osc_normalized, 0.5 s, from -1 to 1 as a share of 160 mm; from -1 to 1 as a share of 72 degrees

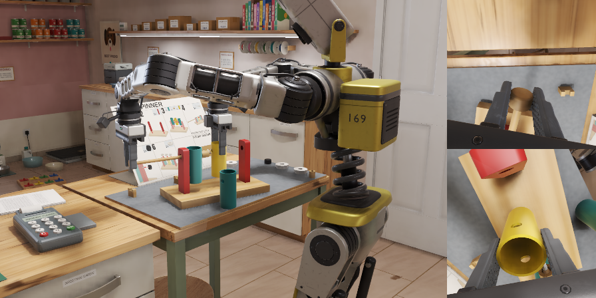R 423 -13 1012, -1 1 -100, -85 53 1, 49. L 536 269 1011, 1 0 -100, 91 -42 1, 27. Base. Camera -492 1272 1390, 56 -80 -23, -82 -57 -1

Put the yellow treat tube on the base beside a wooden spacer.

[-0.070, 0.048, -0.001, -0.002, -0.002, 0.084, 0.20, 0.000, 0.000, 0.000, 0.000, 0.000, 0.000, 1.00, 0.000, 0.000, 0.000]
